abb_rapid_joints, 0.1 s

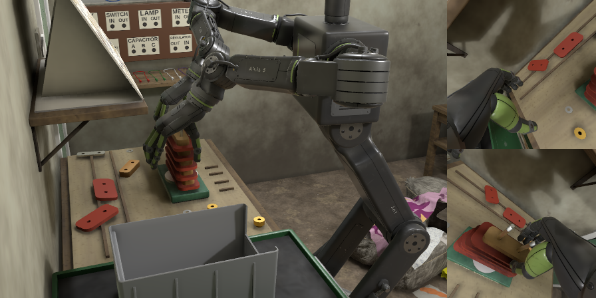R joints 105 12 -102 108 61 -75 93, 458 56 165, 3 1 -100, 98 18 3, 41, tips 15 19 124, 21 75 125, 4 75 125, -13 75 121, -28 77 109. L joints 123 68 -121 120 70 -62 58, 472 291 185, -1 0 -100, -100 0 1, 78, tips 15 0 124, 21 -93 126, 4 -93 125, -13 -94 122, -27 -93 108. Torso joints 465. Base. Camera 493 1281 630, -12 -91 -40, -99 13 -1
T_ROB_R: MoveAbsJ [104.6,12.4,-102.0,108.2,60.9,-75.5,92.6], vmax, fine, tool0;
T_ROB_R: g_MoveTo 41.5;
T_ROB_R: Set_thumb [15.0,18.8,124.0];
T_ROB_R: Set_index [21.3,75.4,125.2];
T_ROB_R: Set_middle [4.3,75.2,125.4];
T_ROB_R: Set_ring [-12.8,75.0,121.2];
T_ROB_R: Set_little [-27.7,77.3,109.4];
T_ROB_L: MoveAbsJ [123.5,68.3,-121.2,120.3,69.9,-61.9,57.6], vmax, fine, tool0;
T_ROB_L: g_MoveTo 78.2;
T_ROB_L: Set_thumb [15.2,0.1,124.4];
T_ROB_L: Set_index [21.1,-93.2,125.8];
T_ROB_L: Set_middle [3.9,-93.2,125.3];
T_ROB_L: Set_ring [-12.7,-93.9,121.7];
T_ROB_L: Set_little [-27.0,-92.9,107.8];
Set_torso [464.6];
Set_base [0.0,0.0,0.0];

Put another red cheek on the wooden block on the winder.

T_ROB_R: MoveAbsJ [106.2,15.0,-100.6,109.6,62.9,-75.7,90.3], vmax, fine, tool0;
T_ROB_R: g_MoveTo 41.1;
T_ROB_R: Set_thumb [15.0,19.1,124.0];
T_ROB_R: Set_index [21.4,76.1,125.1];
T_ROB_R: Set_middle [4.4,75.1,125.3];
T_ROB_R: Set_ring [-12.8,74.2,121.1];
T_ROB_R: Set_little [-27.6,77.4,109.4];
T_ROB_L: MoveAbsJ [123.5,68.3,-121.2,120.3,69.9,-62.0,57.6], vmax, fine, tool0;
T_ROB_L: g_MoveTo 78.9;
T_ROB_L: Set_thumb [15.4,-0.2,124.3];
T_ROB_L: Set_index [21.0,-93.1,125.8];
T_ROB_L: Set_middle [3.9,-93.0,125.3];
T_ROB_L: Set_ring [-12.6,-93.2,121.7];
T_ROB_L: Set_little [-27.3,-95.0,107.5];
Set_base [0.0,-0.1,0.0];
